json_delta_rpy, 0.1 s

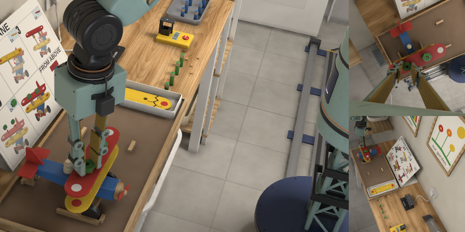R 670 722 188, 1 0 -100, -56 -83 0, 29. Camera 352 1591 1076, 13 -77 -63, -96 -25 12

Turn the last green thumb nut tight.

{"arm": {"position": {"x": -0.1, "y": 0.0, "z": 0.0}, "rotation": {"roll": 0.2, "pitch": 0.2, "yaw": -8.9}, "grip": 0.13}}
